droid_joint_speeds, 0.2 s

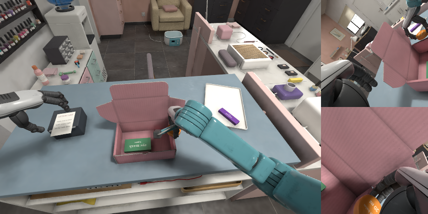R joints 32 19 -47 123 6 -103 50, 425 -88 973, 0 0 -100, 100 1 0, 46, tips 15 15 124, 21 76 126, 4 76 126. L joints 29 90 -27 132 84 -38 -2, 408 274 1108, 24 -9 -97, -68 69 -24, 68, tips 15 -5 124, 21 -88 126, 4 -89 125. Torso joints 384. Base. Camera 122 -8 1439, 66 -7 -74, -10 -100 0

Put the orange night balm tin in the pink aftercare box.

[0.16, -0.42, -0.34, -0.37, -0.23, -0.04, 0.20, 0.67, 0.000, 0.000, 0.000, 0.000, 0.000, 0.000, 0.000, 0.000, 0.000, 0.00, -0.01, 0.00, 0.00, -0.02, -0.01, 0.01, 0.29, 0.000, 0.000, 0.000, 0.000, 0.000, 0.000, 0.000, 0.000, 0.000, 0.002, 0.000, 0.000, 0.00]
